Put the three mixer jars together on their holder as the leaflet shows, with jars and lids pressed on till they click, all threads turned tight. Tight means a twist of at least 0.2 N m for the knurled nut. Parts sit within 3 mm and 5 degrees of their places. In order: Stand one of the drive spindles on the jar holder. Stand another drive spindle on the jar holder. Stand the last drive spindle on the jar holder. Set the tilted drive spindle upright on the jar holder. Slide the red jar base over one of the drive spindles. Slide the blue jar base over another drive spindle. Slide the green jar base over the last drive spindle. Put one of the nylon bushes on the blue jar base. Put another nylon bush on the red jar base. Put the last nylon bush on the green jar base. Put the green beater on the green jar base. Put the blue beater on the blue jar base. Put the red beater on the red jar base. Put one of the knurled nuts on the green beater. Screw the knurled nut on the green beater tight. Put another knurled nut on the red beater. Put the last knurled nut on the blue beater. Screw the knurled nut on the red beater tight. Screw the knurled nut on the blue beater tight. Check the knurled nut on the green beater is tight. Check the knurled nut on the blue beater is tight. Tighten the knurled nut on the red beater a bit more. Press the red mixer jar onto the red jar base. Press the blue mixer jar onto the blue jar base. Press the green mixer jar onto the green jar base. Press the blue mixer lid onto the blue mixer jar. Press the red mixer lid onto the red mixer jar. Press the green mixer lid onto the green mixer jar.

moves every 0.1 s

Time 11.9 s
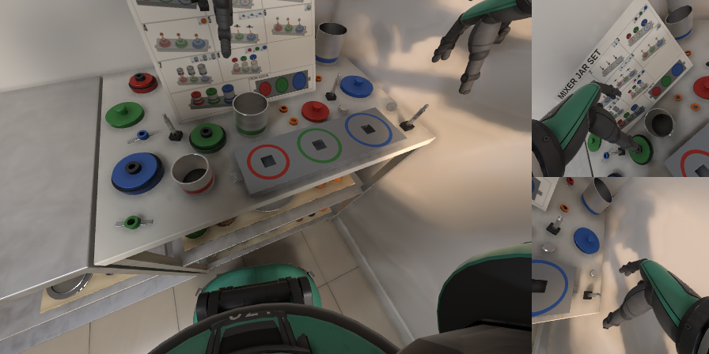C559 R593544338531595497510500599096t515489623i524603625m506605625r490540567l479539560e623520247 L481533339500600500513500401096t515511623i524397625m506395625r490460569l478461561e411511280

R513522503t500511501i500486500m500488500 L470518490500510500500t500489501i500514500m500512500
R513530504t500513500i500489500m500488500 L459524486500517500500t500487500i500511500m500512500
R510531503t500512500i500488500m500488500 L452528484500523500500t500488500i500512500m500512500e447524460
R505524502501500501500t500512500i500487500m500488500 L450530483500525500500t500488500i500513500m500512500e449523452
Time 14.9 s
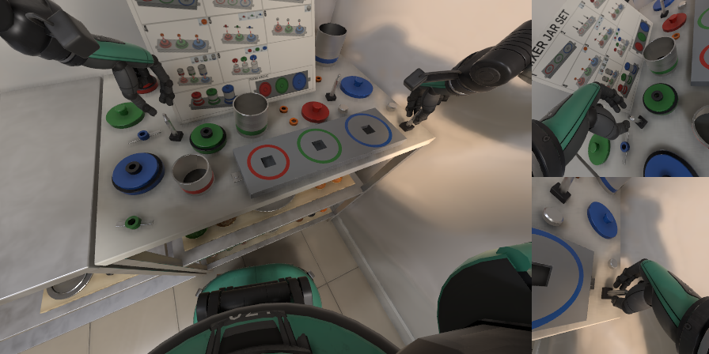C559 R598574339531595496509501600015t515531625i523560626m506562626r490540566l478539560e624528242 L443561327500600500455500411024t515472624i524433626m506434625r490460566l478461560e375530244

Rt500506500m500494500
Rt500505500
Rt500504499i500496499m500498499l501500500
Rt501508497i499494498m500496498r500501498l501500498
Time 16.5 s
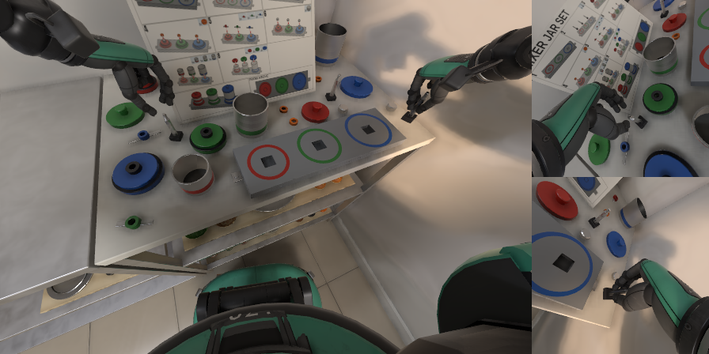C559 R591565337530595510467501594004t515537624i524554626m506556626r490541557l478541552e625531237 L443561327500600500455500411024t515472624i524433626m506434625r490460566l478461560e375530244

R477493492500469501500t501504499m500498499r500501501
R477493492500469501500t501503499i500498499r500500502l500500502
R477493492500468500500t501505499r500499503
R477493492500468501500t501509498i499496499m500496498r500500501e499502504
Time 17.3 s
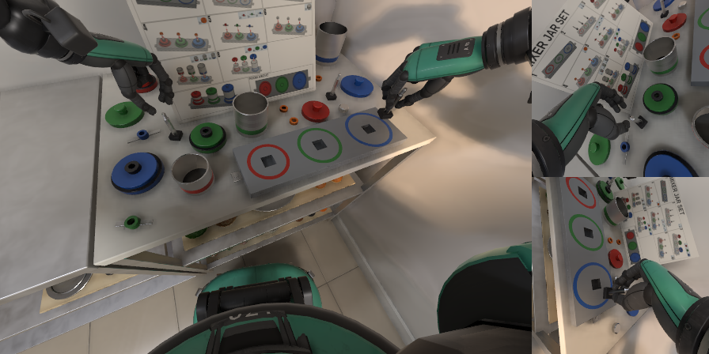C559 R571560332510595529405500531004t515537625i524554626m506556625r490542558l479541553e625530238 L443560327500600500455500411024t515472624i524433626m506434625r490460566l478461560e375529244

R482499494500475500500r500499502
R487504496499480500500t501503499i499498499r500499503l500499502
R493507498499488500500t501502499r500499503l501499502
R497509499m500499499l501499502
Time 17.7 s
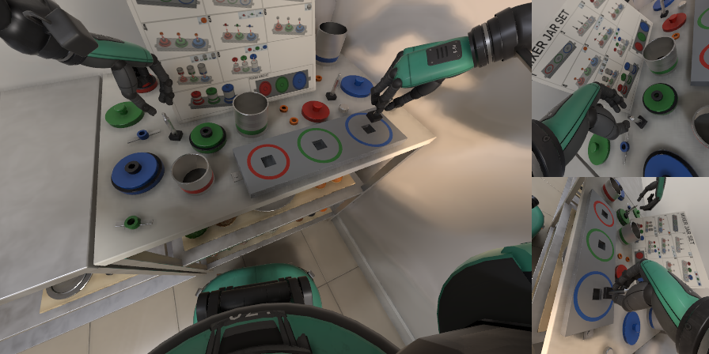C559 R566561330503595530400500508005t516536625i524555626m506556625r490541561l479540555e624526243 L443561327500600500455500411024t515472624i524433626m506434625r490460566l478461560e375529244

R500508499t500503499m500499500r500500502l500500502
R500506499t500506498i500497499m500498499
Rt500509498i499495499m500496499r500500498l500501499
R500501500t501508498i499496499l501501498
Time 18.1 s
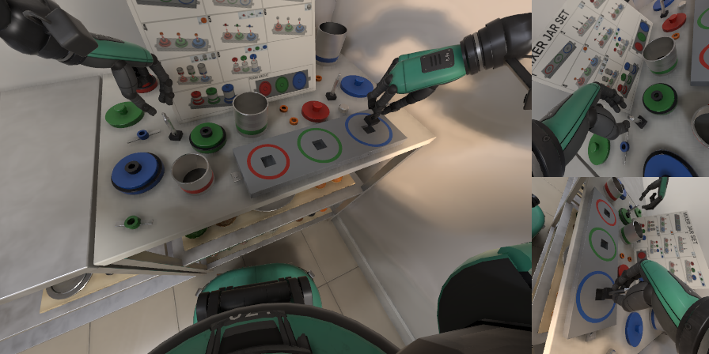C559 R565564330503595530400500508004t515537624i524554626m506556625r490541561l478540556e624527242 L443560327500600500455500411024t515472624i524433626m506434625r490460566l478461560e375529244

Rr500500497
Rt500505499m500497499r500501498l500500498
Rt500504499i499497499m500498499l500500499 L500501500500501500500
R501501499501500502500r499500500 L500507499500505500500
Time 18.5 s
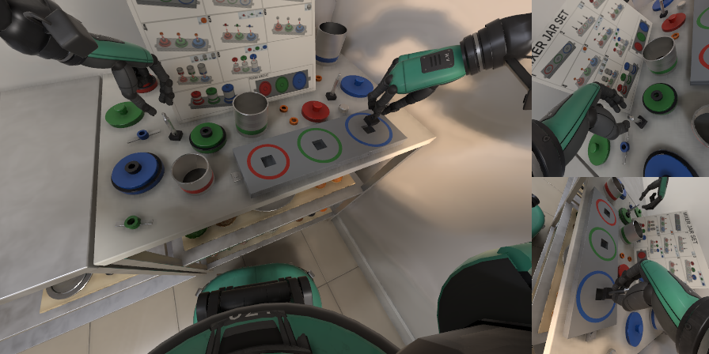C559 R566564330502595530400500508004t515536625i524554626m506556626r490542559l479541554e624527242 L443561327500600500453500411024t515472624i524433626m506434625r490460566l478461560e375530244

R502504498502500503500t500503499i500498499r500500501l500500501 L500515498500508500500
R503505498502500503500m500499499r500500502l500499502 L499522498500506500500
R503505498502501503500r500500503 L499524499
R502505498502501503500t500502499l501499502 L500522500
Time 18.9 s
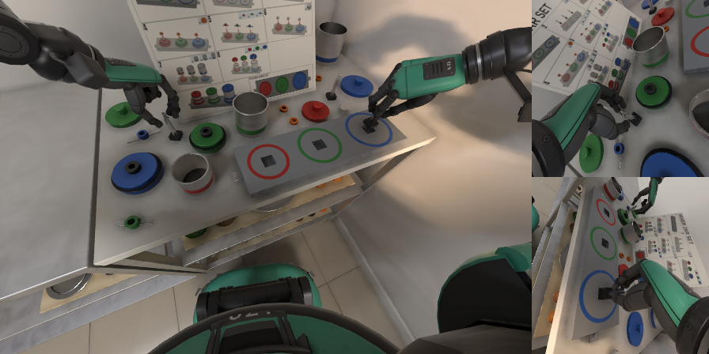C559 R567566330498594533400495508005t515536625i524554626m506557625r490541562l478540556e625529239 L443570326500600500447500415024t515472624i524433626m506434625r490460566l478461560e375532243

R502504498501500503500i499499500m500499500r500499502 L500518500
R502502499501500502500t500503499 L500510500
Rt501506498i499497499m500497499
Rm500496498r500501498l500501499
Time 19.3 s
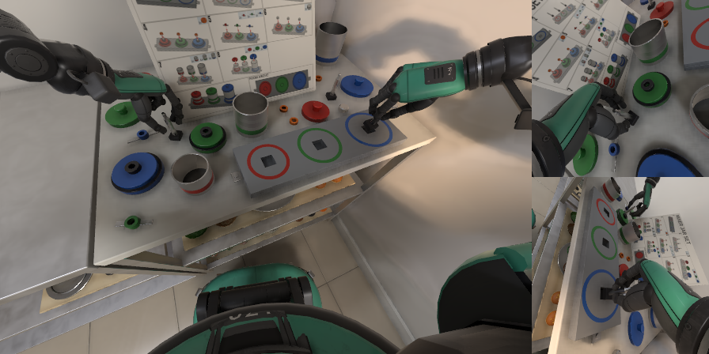C559 R567567329496594534401493509004t516537624i524554626m506556626r490540563l479539557e625530237 L443574326500600500447500415024t515472624i524433626m506434625r490460566l478461560e375534242

Rl500501498
Rt500506499i499496499r500501497
Rt500508498i499496498l500501498
R500499500499500500500t501509497i499495498m500496498r500500497l500501498
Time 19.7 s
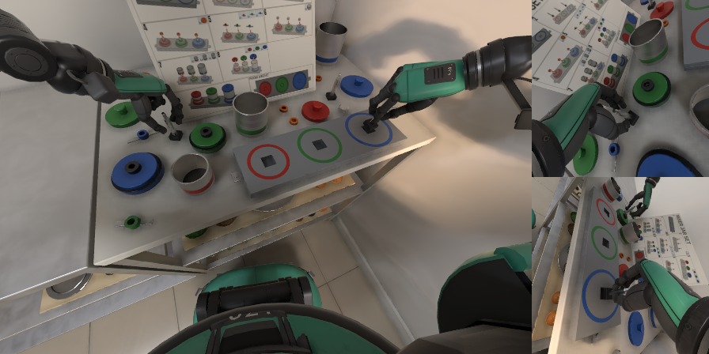C559 R567567329496594534401493509003t515537624i524554625m506556625r490542560l478541554e625530237 L443574326500600500447500415024t515472624i524433626m506434625r490460566l478461560e375534242

R499499501497499500500t501507498i499496499m500497499l500501498
R499499501496499500500t501506498r500501498
R500499501496499499500
R500499501495500500500t500504499i499497499m500497499r500500501l501499501
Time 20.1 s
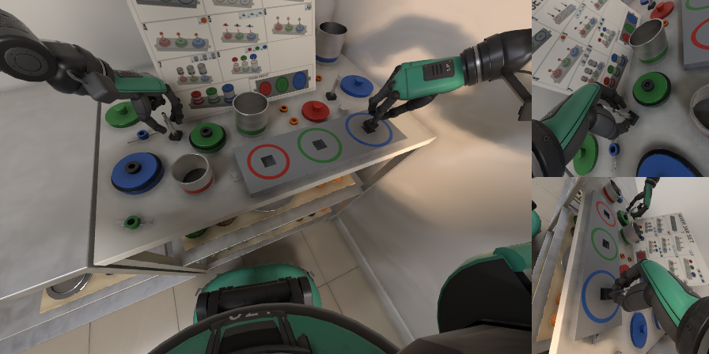C559 R567567329496596529401493508004t516537624i524554626m506556626r490542558l478541552e624529240 L443574326500600500447500415024t515472624i524433626m506434625r490460566l478461560e375533242

R500499501495500500500t500503499m500498499
R500499501496499500500i499498499r500499502l501499502
R500499501496499500500t500503499r500499503l500499502
R500499501496499499500t500503499l500499502
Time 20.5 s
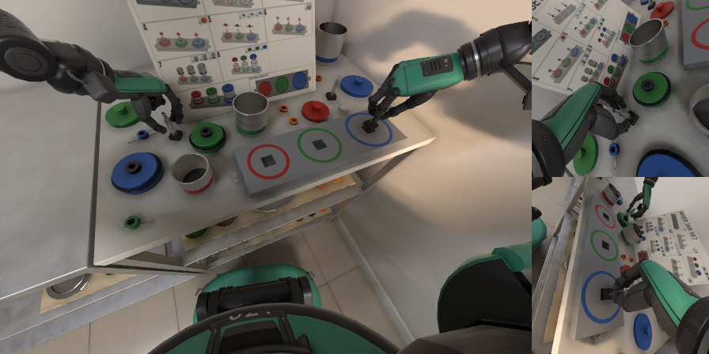C559 R567567330496598522400494507005t515536624i524554626m506556625r491541561l479540555e624526243 L443574326500600500447500415024t515472624i524433626m506434625r490460566l478461560e375533242

R499499501496499499500t500504499l500500502
R499499500497499500500t500506499i499497499m500498499
R500500500498500500500t501507498m500497499r499501499l500501499
Rr499501498l500501498
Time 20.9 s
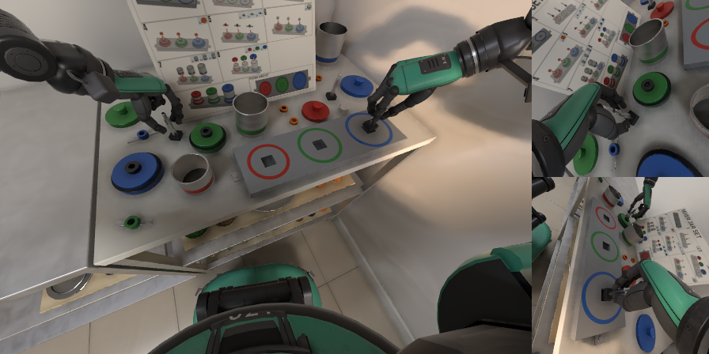C559 R567567330496598518400495507004t515536624i524554626m506556625r490541561l479540556e623525246 L443574326500600500447500415024t515472624i524433626m506434625r490460566l478461560e375533242

R500499500t501505499m500498499
Rt500503499
Ri500498499r500500501l501499501
Rt500502499r500499502
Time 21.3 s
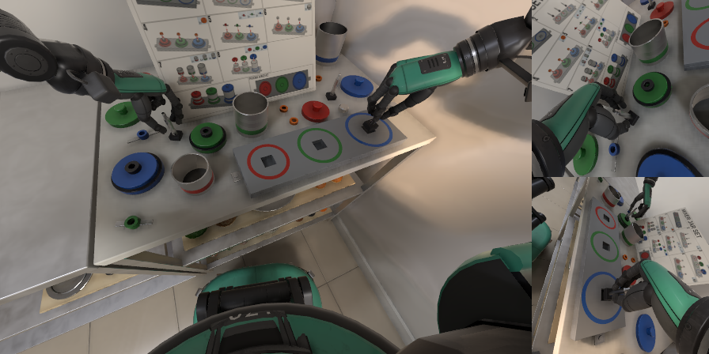C559 R567567330496598518400495507004t516536624i524554626m506556625r490541560l479540555e623525246 L443574326500600500447500415024t515472624i524433626m506434625r490460566l478461560e375533242

R500500500499501500500l501499502
R500500500497501500500t500506499i499497499l500500501
Rt501509498i499496499m500496499r500501499l500500499
R500500500t501510497i499495498m500495498r500501497l500501498
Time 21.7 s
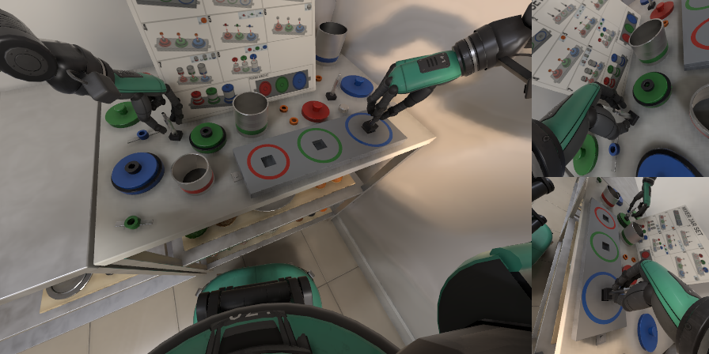C559 R567567330496599515400495508004t516537625i524554626m506556626r490541561l478540556e623524247 L443574326500600500447500415024t515472624i524433626m506434625r490460566l478461560e375533242

R500502500t501508497m500496498l501501498
R500505500t500506499i499496499m500497499r500501497l501501498
R500506499t500504499i499497499r500500499l500500499
R500506499i499498499m500498499r500500501
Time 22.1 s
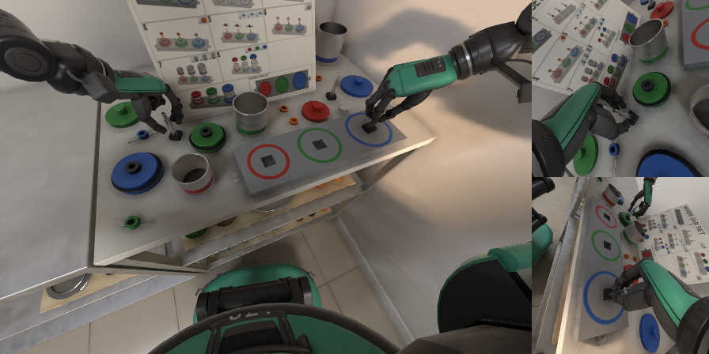C559 R567569330496599515400495508004t515536625i524553626m507556626r490542558l478541553e623524247 L443574326500600500447500415024t515472624i524433626m506434625r490460566l478461560e375533242

R500506500t500504499l500499501
R500505500t500503499r500499502l501499502
R500503500r500499503l501499502
Ri499499500l501500502
